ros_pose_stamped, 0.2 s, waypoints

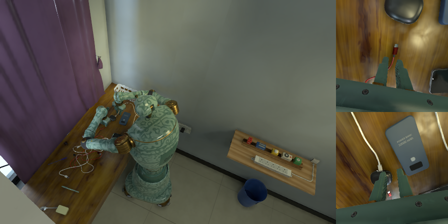R 492 -31 335, -2 8 -100, -97 -24 0, 22. L 496 118 292, 2 -7 -100, -98 -21 0, 16. Base. Camera -570 743 2120, 35 -50 -80, -71 -69 12
right_pose: {position: {x: 0.4922, y: -0.0309, z: 0.3346}, orientation: {x: -0.786, y: 0.617, z: 0.032, w: 0.028}}
right_gripper: {position: 0.0217}
left_pose: {position: {x: 0.4963, y: 0.1185, z: 0.2919}, orientation: {x: 0.778, y: -0.627, z: 0.029, w: 0.020}}
left_gripper: {position: 0.0160}
base: {forward: 0.0000, left: 0.0000, turn_left: 0.000}

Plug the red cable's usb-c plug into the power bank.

right_pose: {position: {x: 0.4921, y: -0.0308, z: 0.3346}, orientation: {x: -0.786, y: 0.617, z: 0.032, w: 0.028}}
left_pose: {position: {x: 0.4942, y: 0.1259, z: 0.2955}, orientation: {x: 0.787, y: -0.617, z: 0.004, w: 0.002}}
base: {forward: 0.0003, left: 0.0001, turn_left: 0.000}
